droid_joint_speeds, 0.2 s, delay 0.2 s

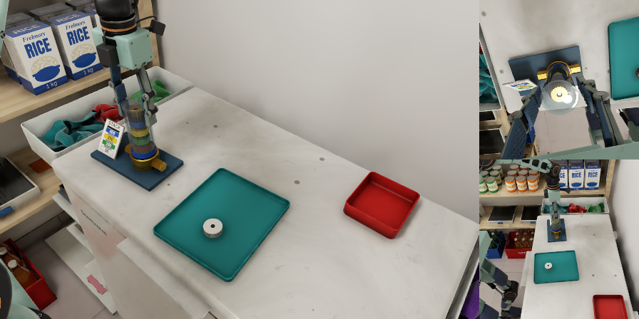R joints -26 34 15 92 -11 56 35, 454 320 166, 0 -1 -100, 17 -99 1, 66. Torso joints 412. Base. Camera 97 -269 605, 58 48 -66, 65 -76 3

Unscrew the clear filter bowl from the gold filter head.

[-0.38, -0.03, -0.51, 0.01, 0.33, -0.02, 1.95, 0.52, 0.000, 0.000, 0.000, 0.00]
